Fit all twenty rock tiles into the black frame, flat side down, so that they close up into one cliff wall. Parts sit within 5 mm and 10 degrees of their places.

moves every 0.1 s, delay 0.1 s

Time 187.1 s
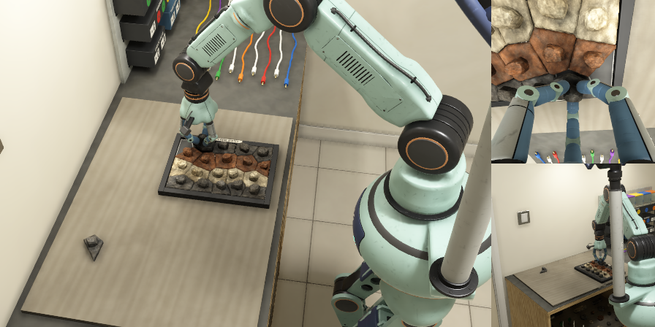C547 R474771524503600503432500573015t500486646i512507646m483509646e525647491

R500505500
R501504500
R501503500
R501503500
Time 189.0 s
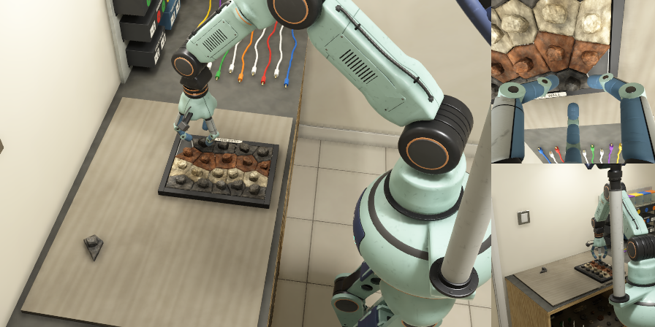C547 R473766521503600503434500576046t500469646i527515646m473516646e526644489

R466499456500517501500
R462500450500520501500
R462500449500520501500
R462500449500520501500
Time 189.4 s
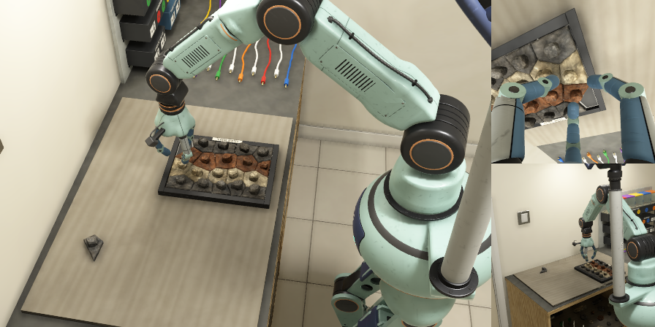C547 R459765503503600502455499589044t500470646i526515646m474515646e520647479

R462500449500520501500
R462501448500521502500
R462501449500520502500
R462500450499520501500
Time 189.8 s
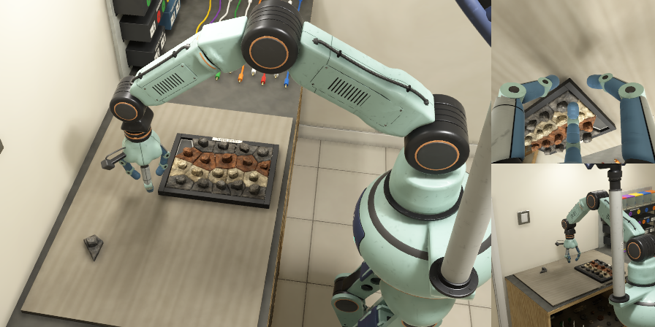C547 R442765481502600502484498599044t500470646i526515646m474515646e513655468

R461500449499521501500
R462500451500520502500
R463500452500519502500
R470501461499515501500
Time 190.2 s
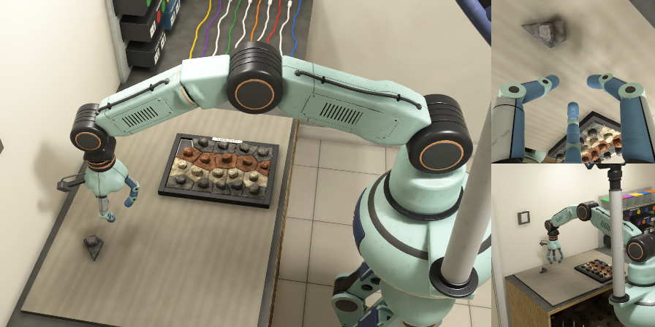C547 R425765459502600501514499599044t500470646i526515646m474515646e505671457

R477503471499512501500
R486507484500507501500
R494510494500502501500
R498509499
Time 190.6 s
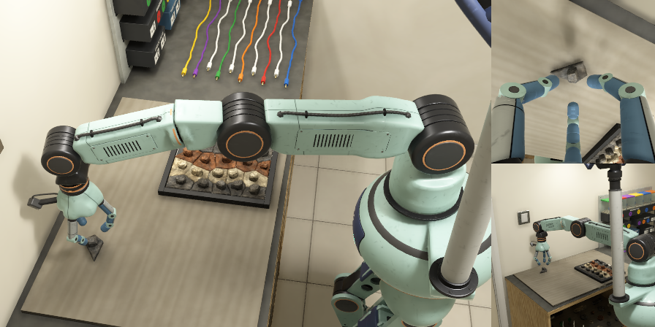C547 R415767446501600501532499595044t500470646i526515646m474515646e501693450

R499506500
hold
hold
hold
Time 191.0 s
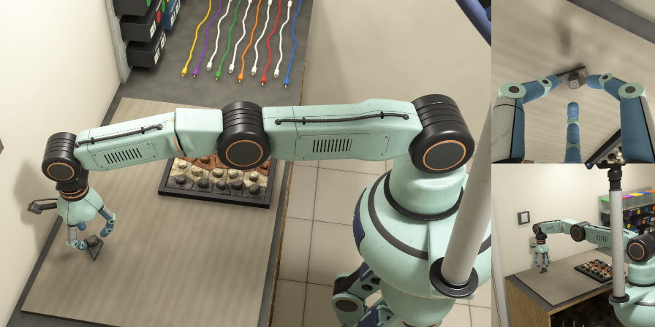C547 R415770445501600500532499595044t500470646i526515646m474515646e501696450

R500500501
Rt500505500i497498500m504498500
R500504501500501501500
R500509501
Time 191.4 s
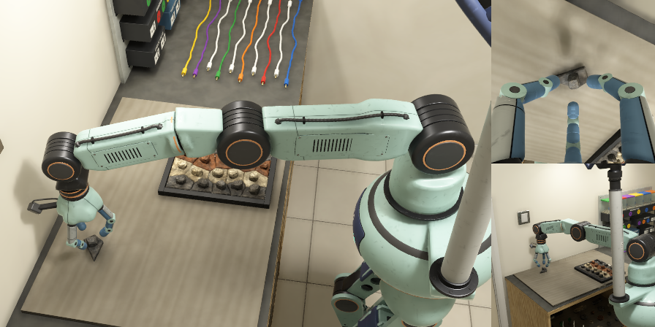C547 R415770446500600500532500595041t500472646i525514646m475515646e501696450

R499513501t500505500i497498500m504498500
R499516501499501500500t500505500i497499500m504498500
R500512500i497499500m504498500
R500506500t500505500i497499500m504498500
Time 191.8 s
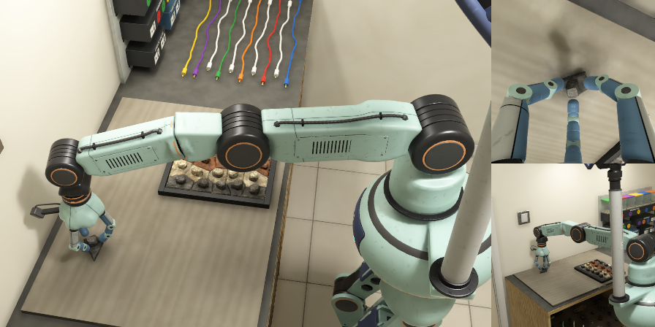C547 R414775446500600500534500594031t500478646i522512646m480512646e500698450

Rt500505500i497498500m504498500
Rm504497500
Rt500505500i497498501m504497500
Rt500499500i497498501m499500500
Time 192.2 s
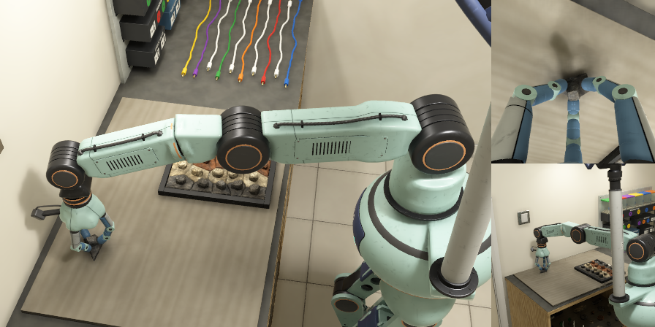C547 R414776446500600500534501594023t500483647i519511646m483510647e500700450

Rt500499500i497498501m499500500
Ri495497500
Ri495497500
Ri494497500
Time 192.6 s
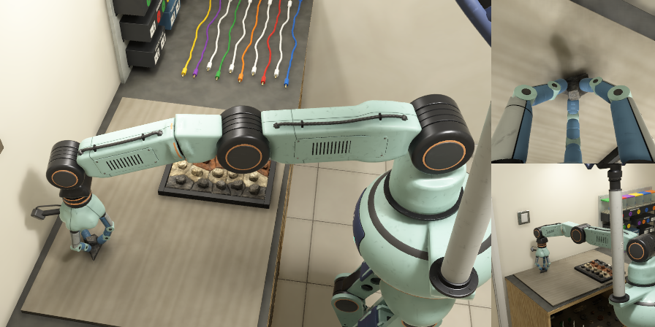C547 R414776446500600500534501594021t500482647i516509647m482510647e500700450

Rt500504498i495497497m505497498
Rt500509496i490494494m511494495
Rt500514494i485491490m517490491
Rt500511495i487493492m514492493
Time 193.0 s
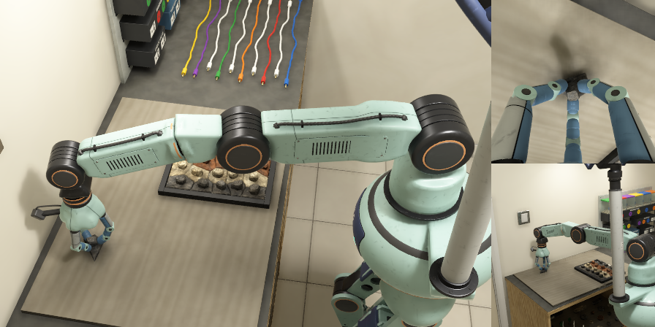C547 R414776446500600500534501594018t500483646i513507646m483509646e500700450

Rt500509496i490494494m511494494
hold
hold
hold
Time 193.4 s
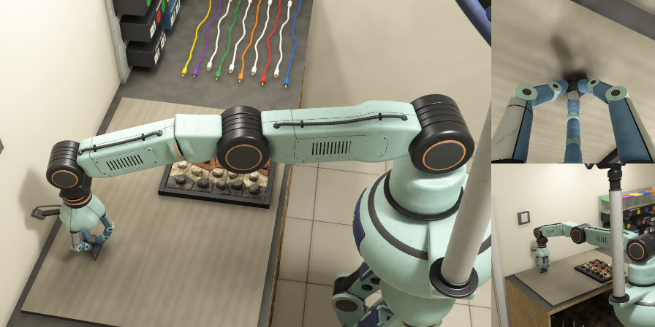C547 R414776446500600500534501594017t500484646i513507646m484510646e500700450

R500495500
R500489500
R500478500
R501471501
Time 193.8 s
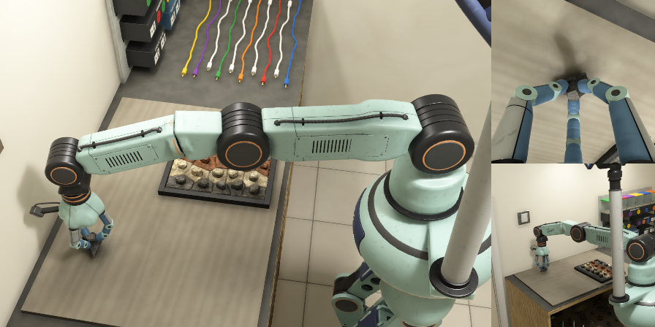C547 R414773446500600500534501594017t500484646i513507646m484510646e500698450

R504473506500502500500i489495494m510492494
R508481514500504500500t500510496i488494494m512491494
R516491527500508500500t500511495i486493492m513490493
R523497539500512500500t500512494i485492491m515490491
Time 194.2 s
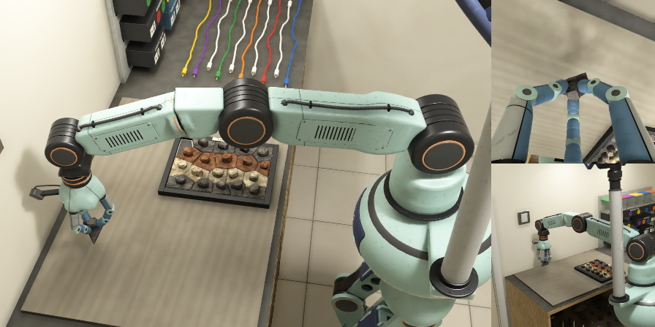C547 R417763450499600500538501593017t500484646i513507646m484509646e502684452

R529499548500514500500
R531500552501515499500
R532500554501516499500
R531500553500517500500
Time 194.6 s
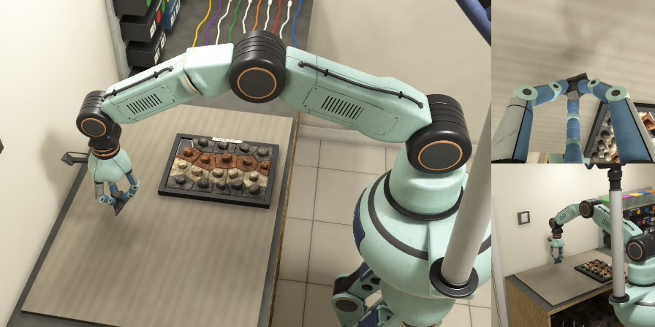C547 R429763471499600500557500582016t500484646i513507646m484509646e507665462

R532499554500517500500
R532499554500516499500
R531500554500516499500t500510495i488494493m513491493
R530500552501516499500t500511494i486493492m514490492
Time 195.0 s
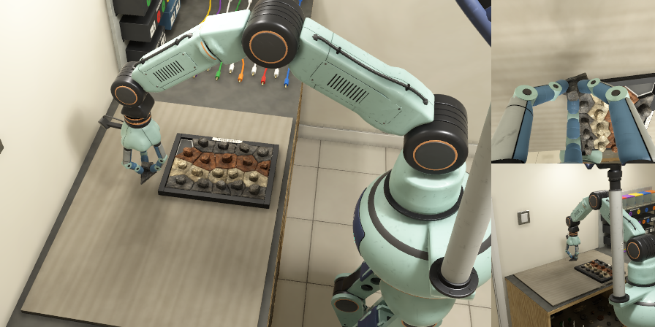C547 R443763494499600500575501566016t500484646i513507646m484509646e514654474

R531500553501516499500t500512494i486492492m515490491
R530500550500515499500
R526500544500513500500
R520500535501511500500
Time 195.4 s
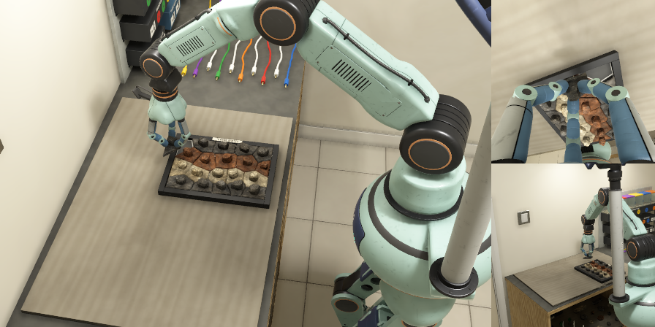C547 R456763517500600500589500546016t500484646i513507646m484509646e520650485

R513502522501507499500
R505506510
R502512503500501500500
R500516500
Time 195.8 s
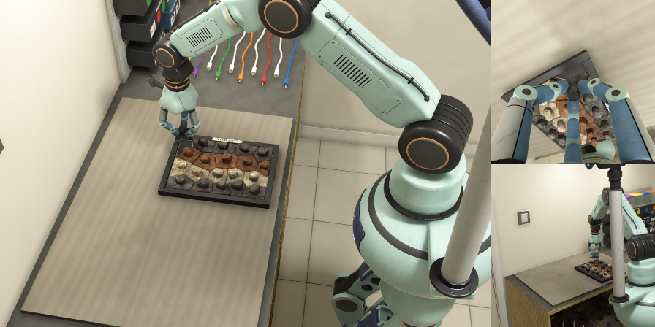C547 R461765525500600500592500539016t500484646i513507646m484509646e523650491

R500513500
R500508500
hold
hold
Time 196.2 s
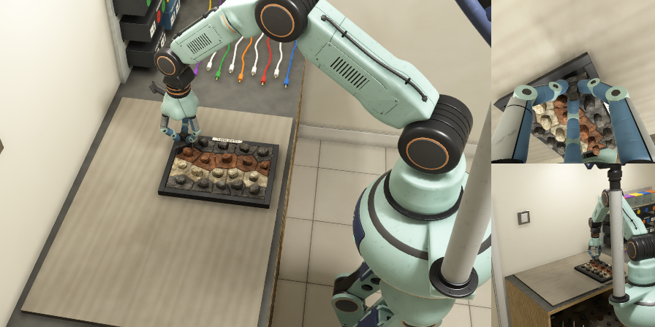C547 R461770525500600500592500538016t500484646i513507646m484509646e521653492

hold
R500501500
R499503500
R499504500499500501500
R500505500
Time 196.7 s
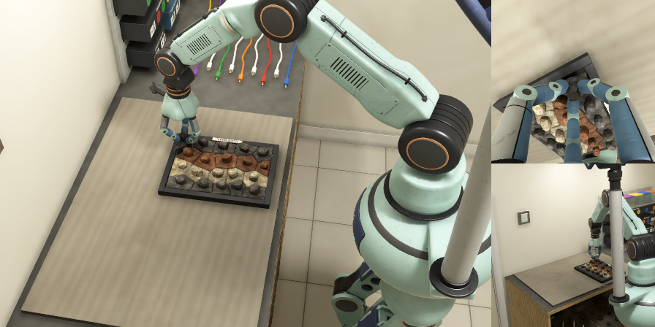C547 R461771525500600500592500538016t500484646i513507646m484509646e521654492

R501505500
R500505500
R500505500
R500500500
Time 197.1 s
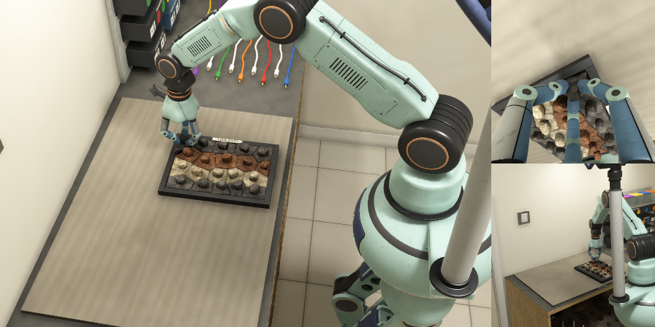C547 R461772525499600499592501538016t500484646i513508646m484510646e521655493

hold
hold
hold
hold
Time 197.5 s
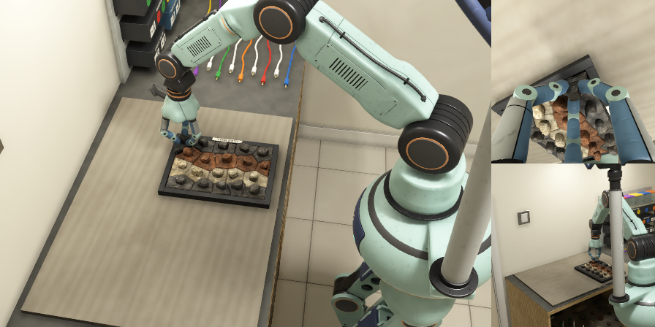C547 R461772525499600499592501538016t500484645i513508646m485510646e521655493

hold
R500499499
R500497499
R500496500
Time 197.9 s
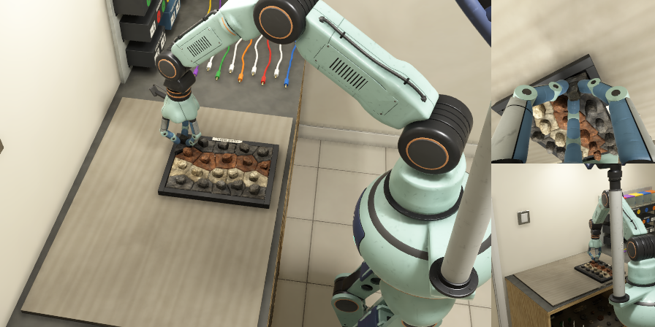C547 R461772525499600499592501538016t500484645i513508646m485510646e521655492

R500496500
R500497500
R500497500
hold
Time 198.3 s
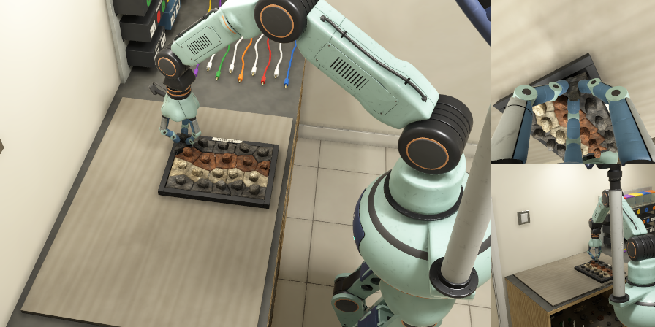C547 R461771525499600499592501538016t500484646i513508646m485510646e521654492

hold
hold
R500500500500500499500
R500501500501501498500
R500502500501501498500t501512495i486493493m515489491
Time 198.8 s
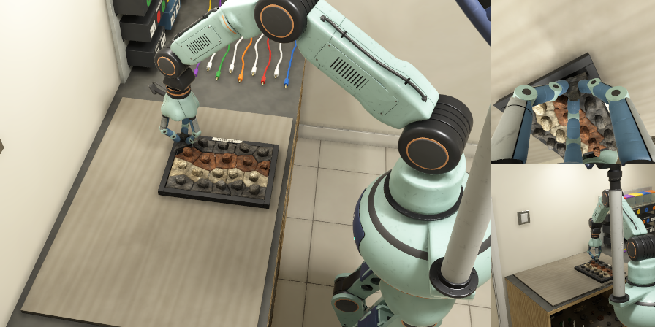C547 R461771525500600500592500538016t500484646i513508646m485510646e521654492

R500504499
R500505500
R501506500
R500505500
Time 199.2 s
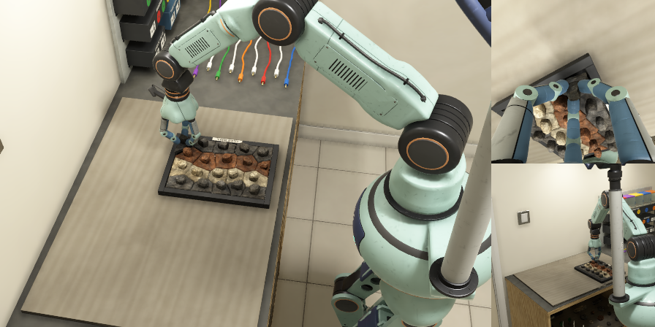C547 R461772525501600500593499537016t500484646i513508647m485510646e520655492

R500500500
Rt501511494i485492491
R501500500
hold
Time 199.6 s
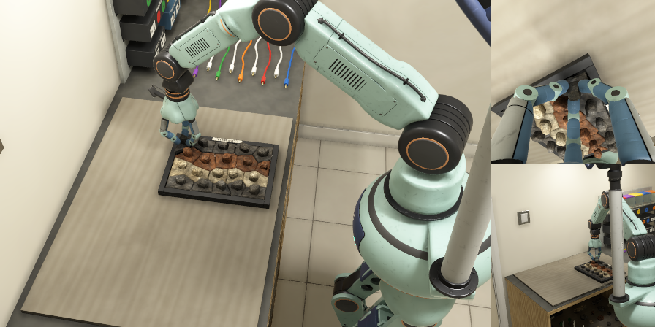C547 R461772525501600500593499537016t500485646i513508647m485510646e520655492

hold
hold
R500499499
R500498499
R500497500
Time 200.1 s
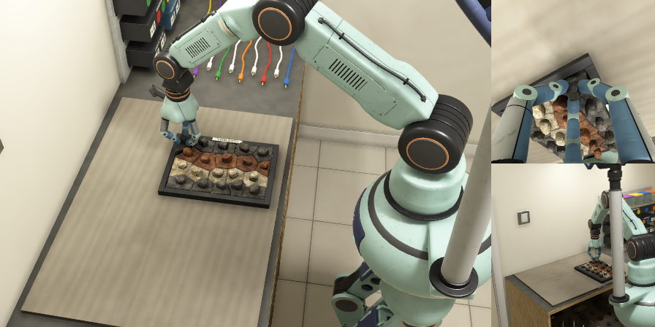C547 R461772525501600500593499537016t500484646i513508646m484509646e520655492

R500497500t501512494i486493492
R500497500
R500497500
hold
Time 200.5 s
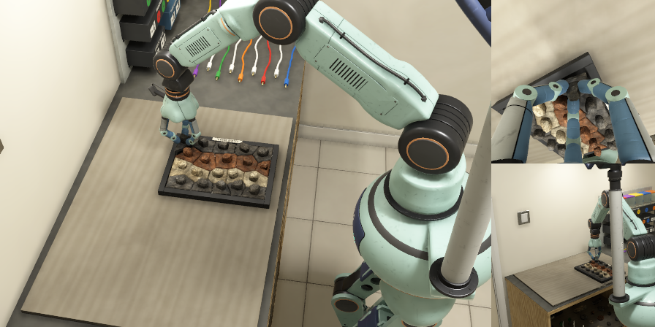C547 R461771525501600500593499537016t500484646i513508646m484509646e521654492

hold
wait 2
R501500499500499500500
R501502499
R500504499
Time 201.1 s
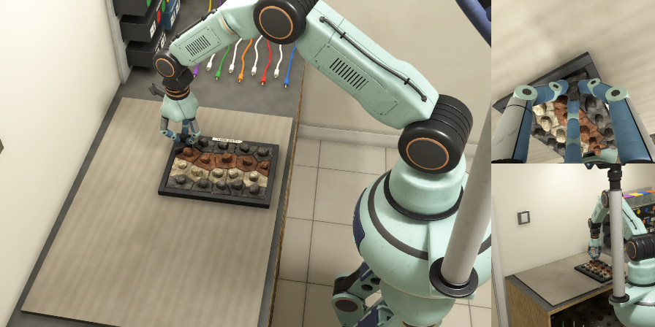C547 R462771525501600500593499538016t500484646i513508646m484509646e521654492

R500505500t501512494
R500505500t501512494
R500505501t501512494
R500499499t501512494
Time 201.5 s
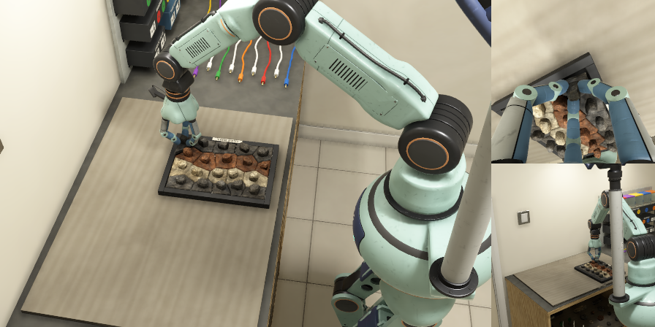C547 R461772525501600500592499538016t500484646i513508646m485509646e520655492

R501498498t501512494
Rt501512494
Rt501512494
Rt501512494
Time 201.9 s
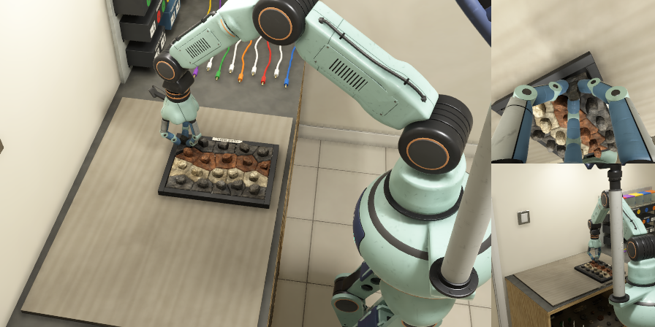C547 R462772524501600500592499538016t500484646i513507646m485510646e520655492

Rt501512494
R500501499t501512494
R500500499t501512494
R500499499t501512494
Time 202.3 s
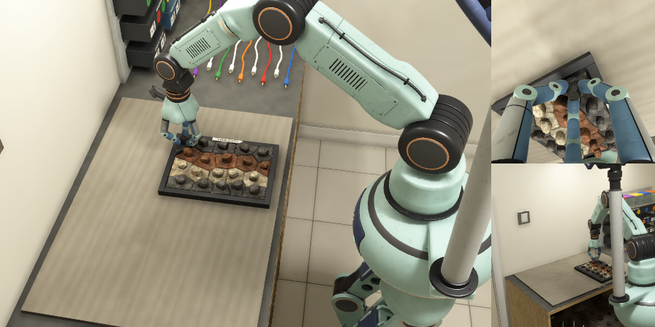C547 R462772524501600500592499538016t500484646i513507646m485510646e520655492

R500498500t501512494
R500497500t501512494
R500497500t502512494
R500497500t502512494m514489491
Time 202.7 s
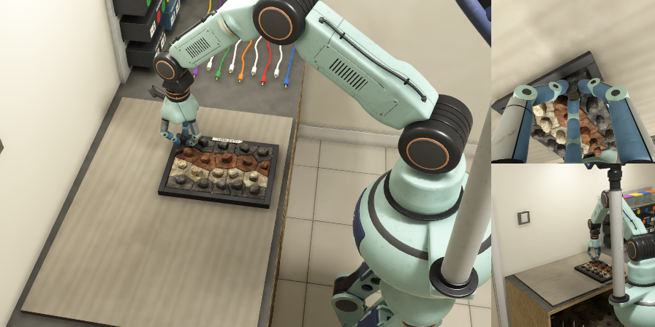C547 R462772524501600500592499538016t500484646i513508646m485509646e520654492

Rt502512494
Rt502512494
Rt502512494
Rt502512494
R500500500500499500500t502512494
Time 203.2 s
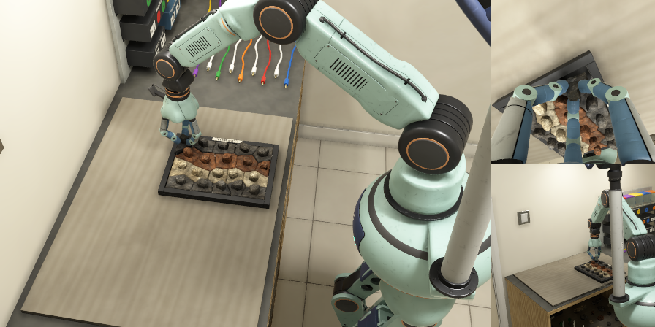C547 R462771524501600500592499538016t500484646i513508646m485509646e521654491

R500500501500496500500t502512494
R499500502500494500500t502512494
R499499503500493501500t502512494
R500500502500494501500t502512494
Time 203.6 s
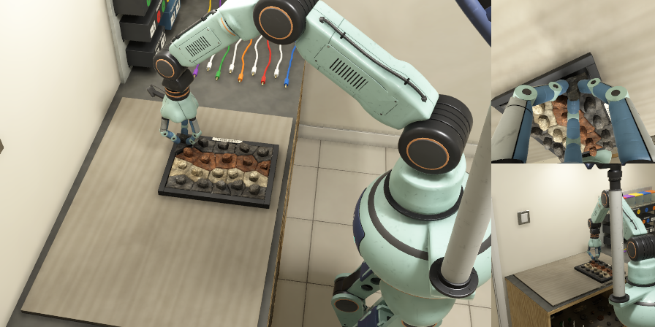C547 R461771525501600500590499544016t500484646i513508646m485509646e521654492

R500502501500496500500t502512494
R500505500t502512494
R499506500t502512494
R500505500t502512494
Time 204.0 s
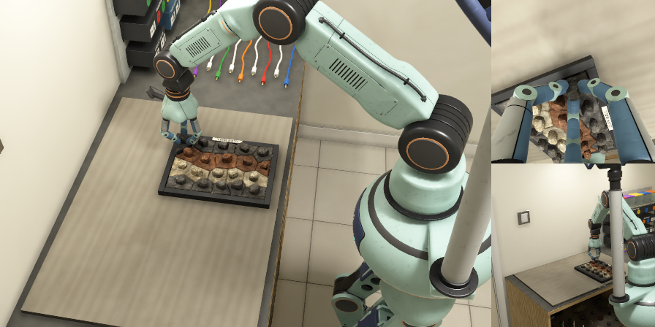C547 R461772525501600500587499548016t500484646i513508646m485509646e520655492

R500504500t502512494
R501504500t502512494
R500503500t502512494
R500502500t502512494
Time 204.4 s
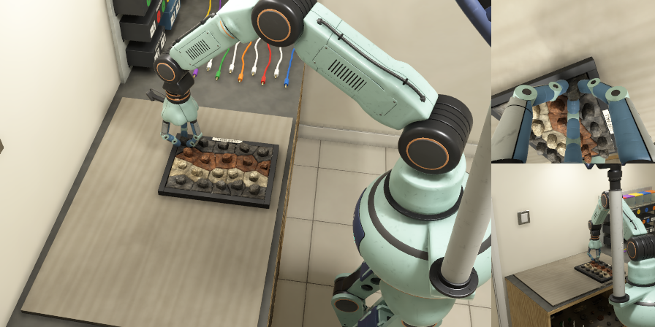C547 R461774525501600500587499548016t500484646i513508646m485509646e520656492

Rt502512494
Rt502512494
Rt502513494
Rt502513494
Rt501509496i490495495m510492494
R500501500t500503499i497498499m503498499
Rt500499500i501501500m499501500
Rt500497500i503502500m497502500
Rt500494500i506503500m496502500
R500500500t500480500i519511500m483509500
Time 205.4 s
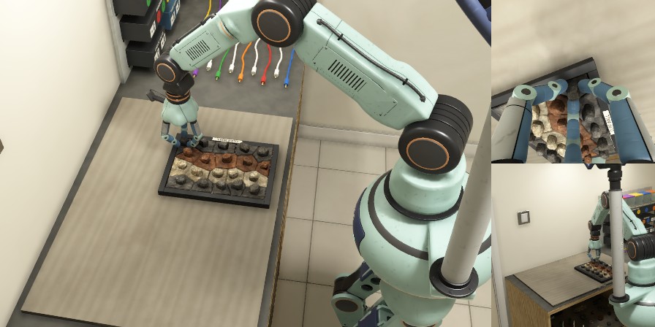C547 R461774525501600501587499548020t500482646i514509646m483510646e520656492

R500496500t500473500i530517499m478512500
R500488500t500479500i531518497m482510500
R500479500i515508499m490506500
R501469499i502501500
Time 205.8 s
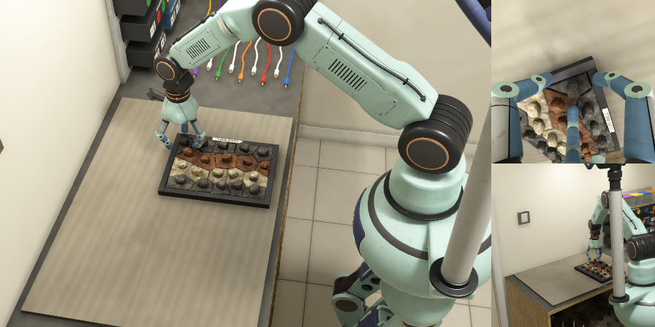C547 R461772525501600500587499548069t500458646i538522646m464520646e520655492

R503462497i495497502
R508457492500499500500
R512456486499498500500
R516457481499497500500
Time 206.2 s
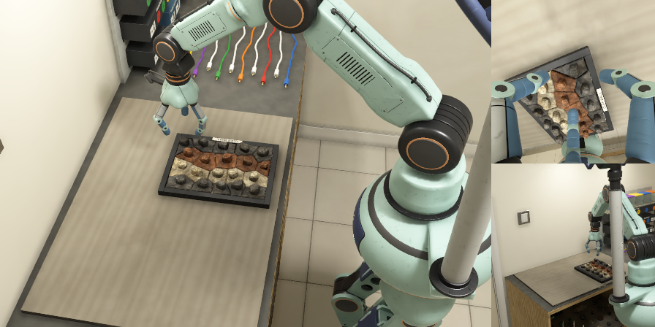C547 R463756523500600501587499549075t500455646i540523646m461522646e526645489

R518461479500497500500
R516467482500497500500
R512476486499498500500
R507487492499499500500
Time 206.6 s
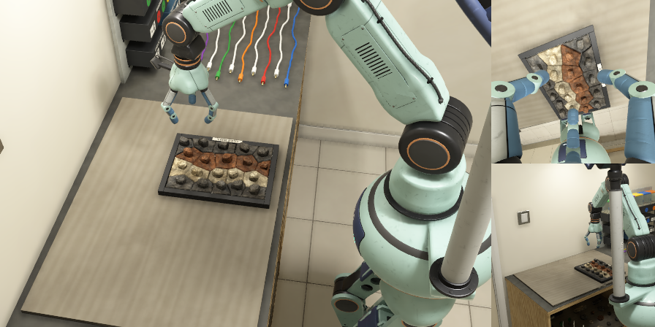C547 R470739515499600501585500553074t500455646i539523647m461522646e536631482

R503495497
R500498500
hold
hold
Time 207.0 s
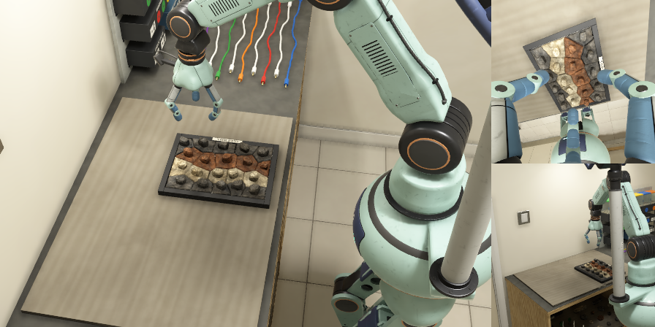C547 R472736513499600500584501554074t500455646i539523647m461522646e539628480

hold
hold
hold
hold
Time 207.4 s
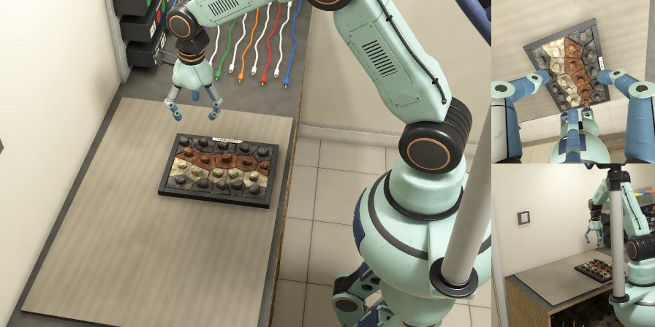C547 R472736513499600500584501554074t500455646i539523647m461522646e539628480

hold
hold
hold
hold
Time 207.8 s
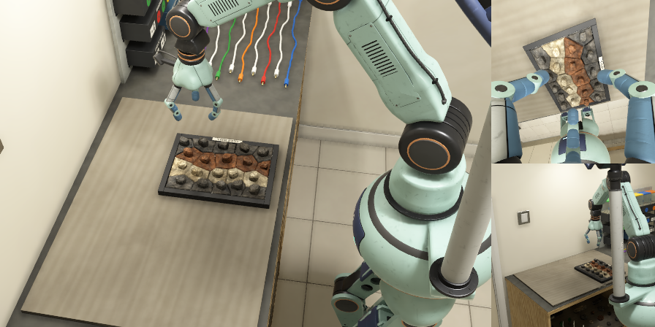C547 R472736513499600500584501553074t500455646i539523647m461522646e539628480

done
